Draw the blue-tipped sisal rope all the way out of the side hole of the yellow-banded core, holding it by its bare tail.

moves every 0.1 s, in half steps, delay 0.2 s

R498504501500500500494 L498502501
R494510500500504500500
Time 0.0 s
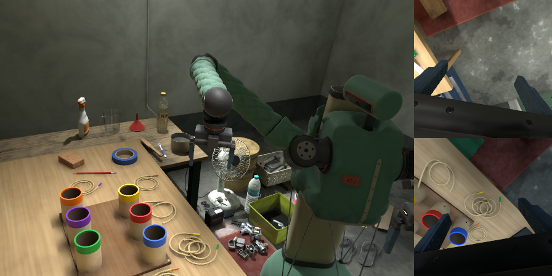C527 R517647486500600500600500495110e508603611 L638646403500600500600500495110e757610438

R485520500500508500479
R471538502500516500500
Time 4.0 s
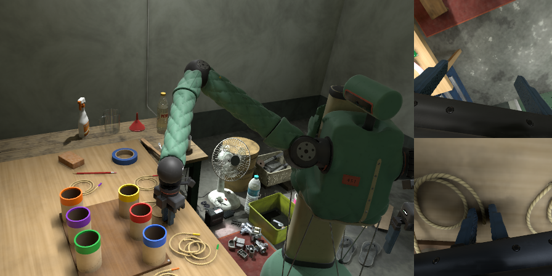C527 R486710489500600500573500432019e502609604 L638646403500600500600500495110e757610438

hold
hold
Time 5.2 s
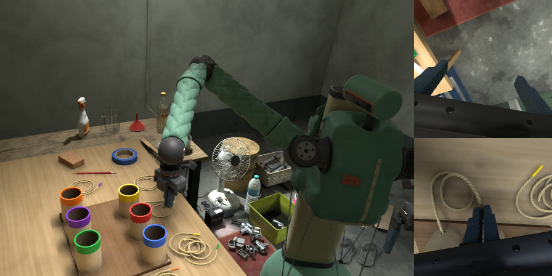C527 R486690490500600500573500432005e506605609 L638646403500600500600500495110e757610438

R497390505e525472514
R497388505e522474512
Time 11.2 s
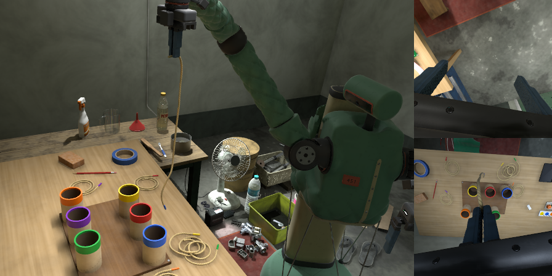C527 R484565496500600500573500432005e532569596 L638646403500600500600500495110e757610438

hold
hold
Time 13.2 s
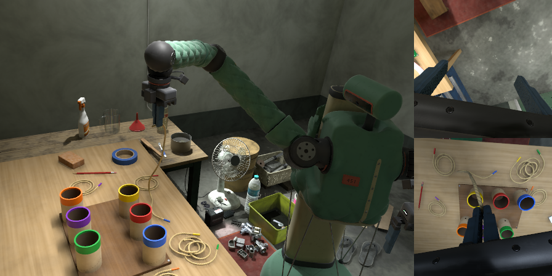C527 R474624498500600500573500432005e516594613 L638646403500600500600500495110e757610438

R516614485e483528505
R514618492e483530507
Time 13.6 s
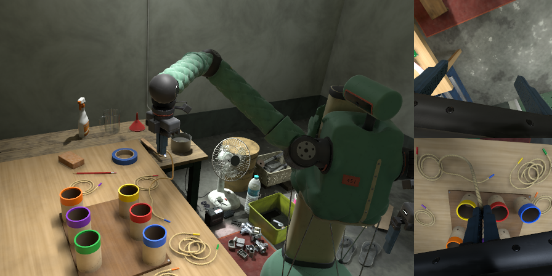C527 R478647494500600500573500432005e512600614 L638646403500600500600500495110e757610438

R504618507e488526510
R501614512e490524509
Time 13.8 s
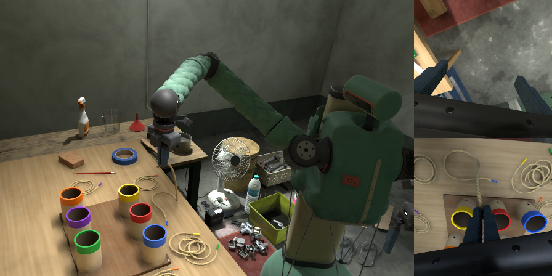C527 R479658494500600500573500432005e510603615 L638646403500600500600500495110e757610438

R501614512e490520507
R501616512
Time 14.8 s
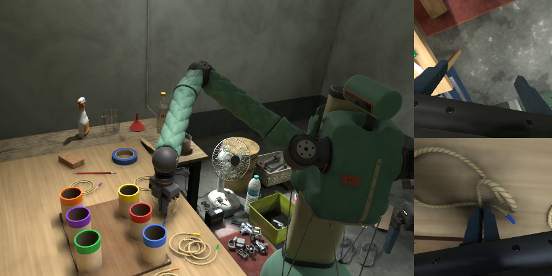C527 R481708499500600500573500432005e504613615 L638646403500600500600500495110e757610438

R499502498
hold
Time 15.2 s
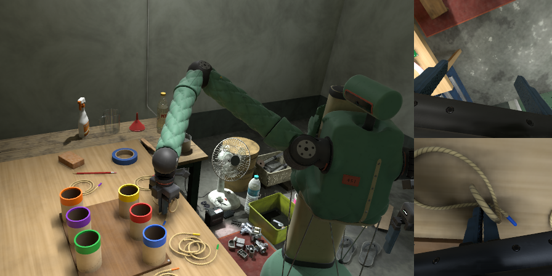C527 R481708499500600500573500432005e504613615 L638646403500600500600500495110e757610438

R500502500
hold
hold
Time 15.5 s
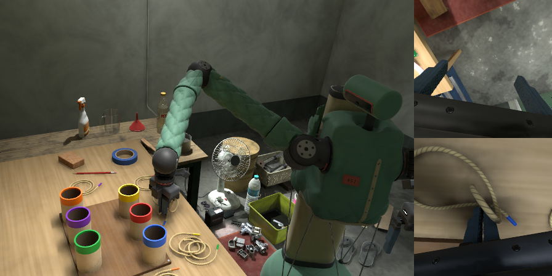C527 R481708499500600500573500432005e504613615 L638646403500600500600500495110e757610438

hold
R499504498500500500515
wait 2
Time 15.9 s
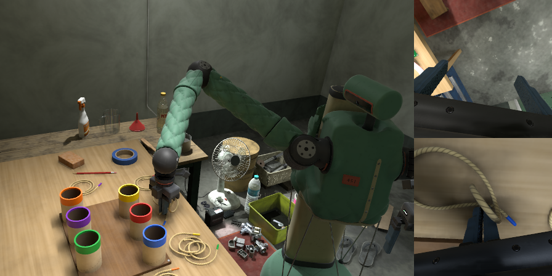C527 R481708499500600500573500432005e504613615 L638646403500600500600500495110e757610438

hold
R498496501
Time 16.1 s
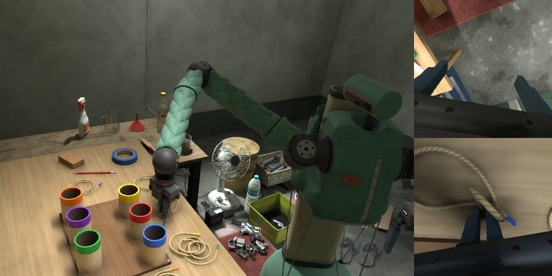C527 R481708499500600500573500432020e504613615 L638646403500600500600500495110e757610438

R498482501
R501460502
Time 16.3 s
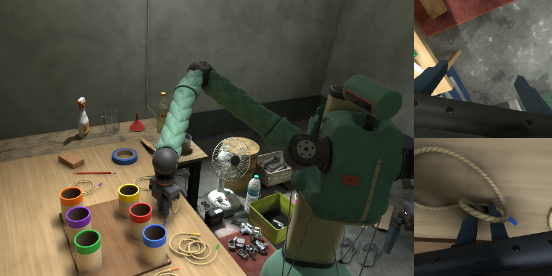C527 R481708499500600500573500432020e504613615 L638646403500600500600500495110e757610438

R503434503
R510414507
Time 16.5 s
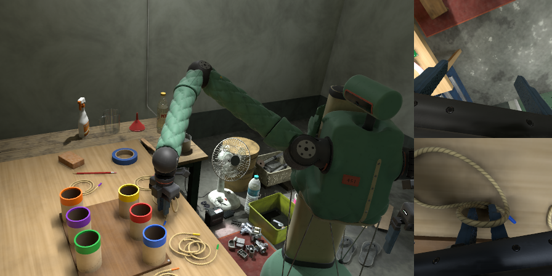C527 R481707499500600500573500432020e504613615 L638646403500600500600500495110e757610438

R518406512
R526406518
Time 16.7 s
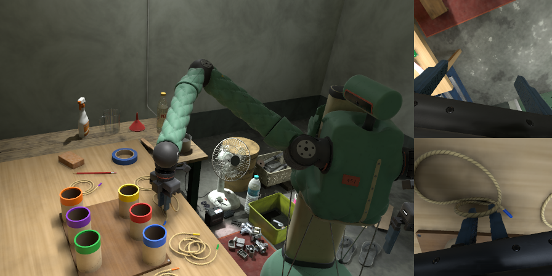C527 R481702499500600500573500432020e506611617 L638646403500600500600500495110e757610438

R531414520
R528432519
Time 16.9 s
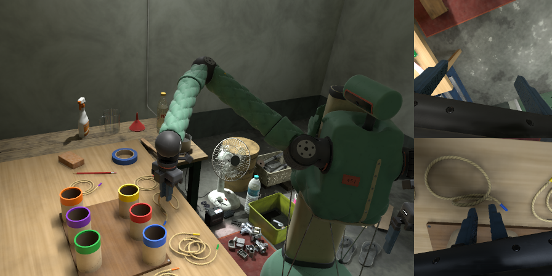C527 R483690500500600500573500432020e509608619 L638646403500600500600500495110e757610438

R520454513
R510474507
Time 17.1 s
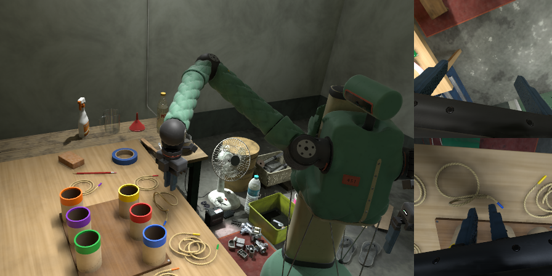C527 R486680502500600500573500432020e512606623 L638646403500600500600500495110e757610438

hold
hold
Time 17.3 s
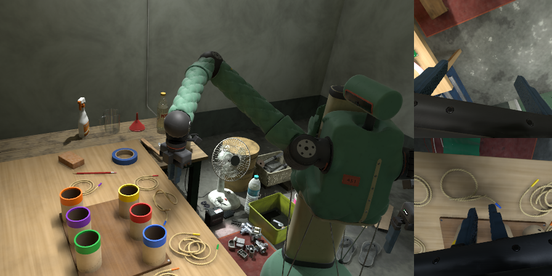C527 R489675504500600500573500432020e515604625 L638646403500600500600500495110e757610438

hold
hold
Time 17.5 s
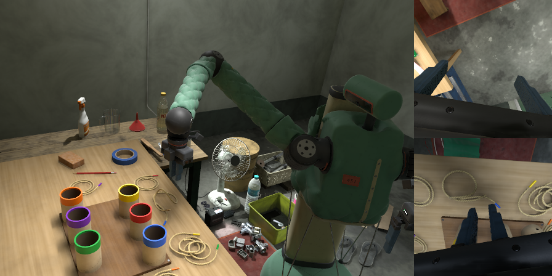C527 R489673504500600500573500432020e515604625 L638646403500600500600500495110e757610438

hold
hold
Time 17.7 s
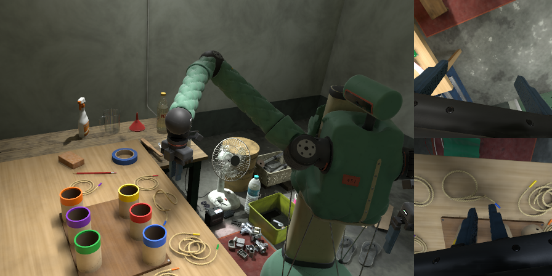C527 R489673504500600500573500432020e515604625 L638646403500600500600500495110e757610438

hold
hold
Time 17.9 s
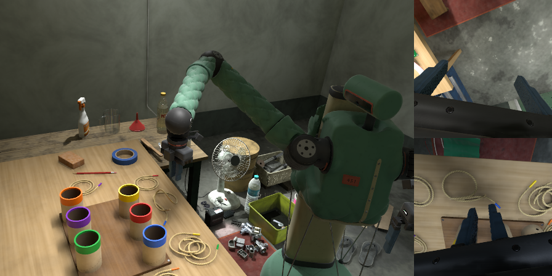C527 R489673504500600500573500432020e515604625 L638646403500600500600500495110e757610438

hold
hold
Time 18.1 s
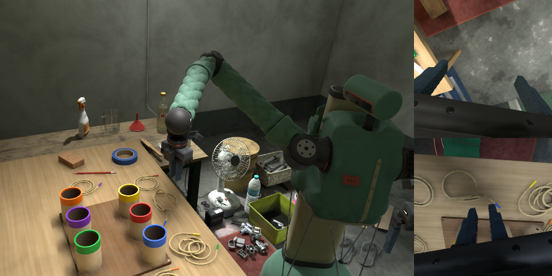C527 R489673504500600500573500432020e515604625 L638646403500600500600500495110e757610438

hold
hold
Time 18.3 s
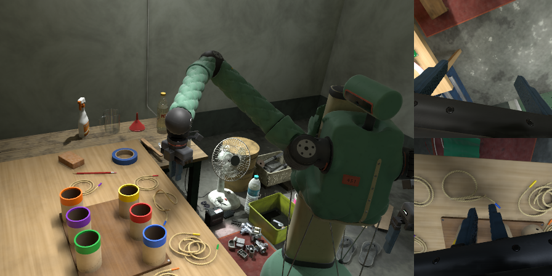C527 R489673504500600500573500432020e515604625 L638646403500600500600500495110e757610438

hold
hold
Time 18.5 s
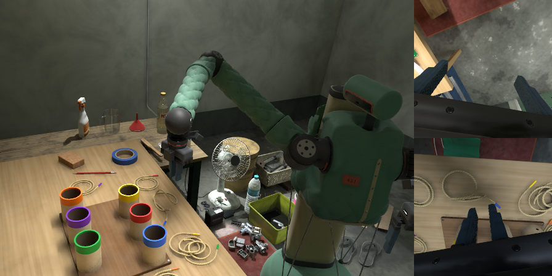C527 R489673504500600500573500432020e515604625 L638646403500600500600500495110e757610438

done
